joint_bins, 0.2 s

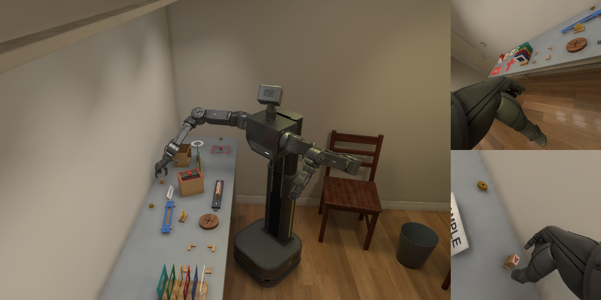R joints 97 59 -124 81 61 -38 57, 600 -426 922, -2 -7 -100, 97 -24 0, 30, tips 13 9 105, 12 68 106, 6 36 62, -8 34 55, -17 33 50. L joints -65 59 94 137 89 -81 17, 302 421 1128, 0 0 -100, -100 0 0, 81, tips 13 10 103, 18 -89 104, 3 -90 105, -11 -90 102, -24 -88 86. Torso joints 765. Base. Camera 1336 1131 2079, -55 -67 -50, -77 64 -2

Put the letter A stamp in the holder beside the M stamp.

120 120 127 121 117 128 134 44 128 135 128 128 120 128 128 128 128 128 128 128 128 128 128 128 128 128 128 128 128 128 255 128 128 128 128 128 128 128 128 128 128 128 128 128 128 128 128 128 128 128
